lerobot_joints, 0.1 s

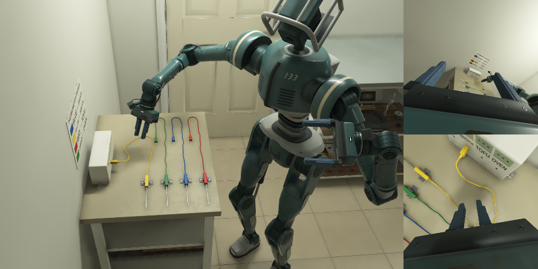R joints 33 66 -42 100 -115 63 7, 502 -367 88, 40 13 -91, 33 -94 1, 26. L joints 3 47 54 128 -68 76 3, 354 337 461, 72 -69 -7, -64 -69 34, 110. Torso joints 489. Base. Camera 1093 806 1144, -48 -61 -63, -80 60 3
{"right_j1.pos": 33.2, "right_j2.pos": 65.6, "right_j3.pos": -41.7, "right_j4.pos": 100.1, "right_j5.pos": -114.7, "right_j6.pos": 63.0, "right_j7.pos": 7.2, "right_grip.pos": 24, "left_j1.pos": 2.9, "left_j2.pos": 47.2, "left_j3.pos": 54.0, "left_j4.pos": 127.8, "left_j5.pos": -68.1, "left_j6.pos": 75.6, "left_j7.pos": 2.9, "left_grip.pos": 100, "t1.pos": 488.7, "forward.pos": 0.0, "left.pos": 0.0, "turn_left.pos": 0.0}

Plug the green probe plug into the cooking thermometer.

{"right_j1.pos": 29.0, "right_j2.pos": 71.8, "right_j3.pos": -41.0, "right_j4.pos": 102.3, "right_j5.pos": -106.7, "right_j6.pos": 58.6, "right_j7.pos": -4.7, "right_grip.pos": 24, "left_j1.pos": 2.9, "left_j2.pos": 47.2, "left_j3.pos": 54.0, "left_j4.pos": 127.8, "left_j5.pos": -68.2, "left_j6.pos": 75.6, "left_j7.pos": 2.9, "left_grip.pos": 100, "t1.pos": 488.7, "forward.pos": 0.0, "left.pos": 0.0, "turn_left.pos": 0.0}
